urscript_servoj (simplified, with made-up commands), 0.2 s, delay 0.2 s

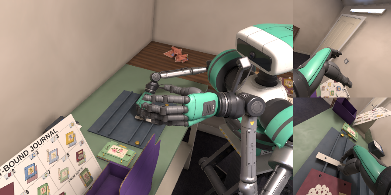R joints -42 54 36 108 94 -61 -61, 318 -431 38, 1 0 -100, 69 73 0, 3, tips 15 34 125, 16 59 125, 6 44 74, -10 40 66, -21 39 60. L joints 59 30 -7 131 24 -84 99, 500 179 610, 73 -67 -11, -68 -70 -22, 96, tips 15 12 123, 21 -106 124, 4 -106 125, -13 -107 122, -28 -104 102. Torso joints 292. Base. Camera 708 705 979, -27 -79 -56, -96 28 6
right: servoj([-0.7267, 0.9359, 0.6221, 1.8909, 1.6323, -1.0730, -1.0648])
right: rq_move(248)
right: set_thumb([0.015, 0.034, 0.125])
right: set_index([0.016, 0.059, 0.125])
right: set_middle([0.006, 0.044, 0.074])
right: set_ring([-0.010, 0.040, 0.066])
right: set_little([-0.021, 0.039, 0.060])
left: servoj([1.0284, 0.5168, -0.1162, 2.2853, 0.4259, -1.4722, 1.7343])
left: rq_move(0)
left: set_thumb([0.015, 0.012, 0.123])
left: set_index([0.021, -0.106, 0.124])
left: set_middle([0.004, -0.106, 0.125])
left: set_ring([-0.013, -0.107, 0.122])
left: set_little([-0.028, -0.104, 0.102])
set_torso([0.292])
set_base([0.000, 0.000, 0.0000])

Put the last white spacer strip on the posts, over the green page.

right: servoj([-0.7256, 0.9352, 0.6174, 1.8890, 1.6315, -1.0707, -1.0672])
right: rq_move(255)
right: set_thumb([0.015, 0.040, 0.125])
right: set_index([0.016, 0.060, 0.125])
right: set_middle([0.006, 0.044, 0.075])
right: set_ring([-0.010, 0.040, 0.067])
left: servoj([1.0290, 0.5165, -0.1173, 2.2846, 0.4251, -1.4720, 1.7344])
